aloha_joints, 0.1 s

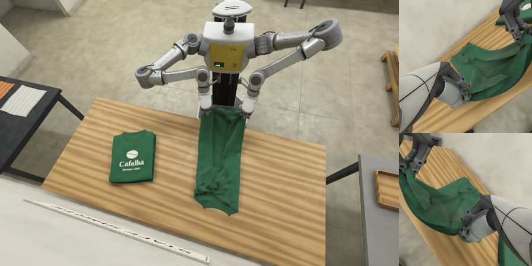R joints 80 54 -60 139 69 -94 87, 512 -73 222, -11 -2 -99, 97 21 -11, 0, tips 17 41 134, 26 54 136, 8 55 138, -11 52 132. L joints 131 67 -126 142 67 -47 95, 512 137 222, -11 2 -99, -97 20 11, 0, tips 18 -46 133, 27 -55 136, 7 -51 135, -11 -51 132. Torso joints 642. Base. Camera 1161 28 1220, -44 -12 -89, -14 99 -6
[2.288, 1.168, -2.205, 2.478, 1.171, -0.814, 1.658, 0.00, 0.018, -0.046, 0.133, 0.027, -0.055, 0.136, 0.007, -0.051, 0.135, -0.011, -0.051, 0.132, 1.396, 0.939, -1.041, 2.427, 1.203, -1.644, 1.518, 0.00, 0.017, 0.041, 0.134, 0.026, 0.054, 0.136, 0.008, 0.055, 0.138, -0.011, 0.052, 0.132, 0.642, 0.000, 0.000, 0.000]

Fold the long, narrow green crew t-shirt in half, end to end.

[2.324, 1.156, -2.210, 2.468, 1.247, -0.811, 1.623, 0.00, 0.022, -0.081, 0.112, 0.017, -0.028, 0.122, 0.005, -0.040, 0.128, -0.011, -0.052, 0.132, 1.414, 0.939, -1.027, 2.411, 1.261, -1.649, 1.506, 0.00, 0.023, 0.081, 0.112, 0.017, 0.029, 0.122, 0.005, 0.038, 0.128, -0.011, 0.052, 0.131, 0.641, 0.000, 0.000, 0.000]
